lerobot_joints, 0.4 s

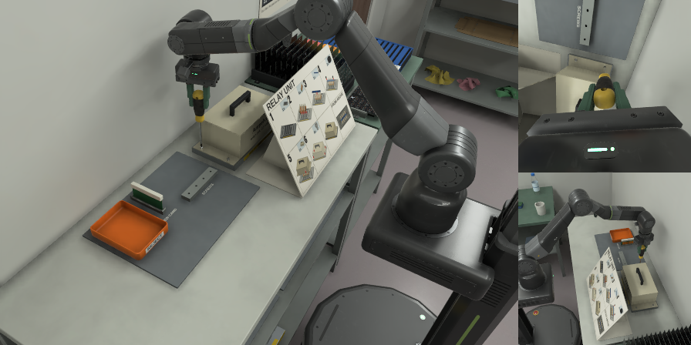R joints -8 57 48 0 75 -100, 732 23 196, 0 0 -100, 95 31 0, 31. Torso joints 527. Base. Camera 74 901 934, 34 -66 -68, -87 -50 5
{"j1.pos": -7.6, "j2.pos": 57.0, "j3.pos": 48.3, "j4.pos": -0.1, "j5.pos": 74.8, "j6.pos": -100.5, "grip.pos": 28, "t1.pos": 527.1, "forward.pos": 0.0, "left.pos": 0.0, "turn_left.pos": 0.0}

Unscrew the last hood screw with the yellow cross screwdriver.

{"j1.pos": -7.5, "j2.pos": 56.7, "j3.pos": 48.6, "j4.pos": -0.1, "j5.pos": 74.9, "j6.pos": -130.1, "grip.pos": 20, "t1.pos": 527.0, "forward.pos": 0.0, "left.pos": 0.0, "turn_left.pos": 0.0}
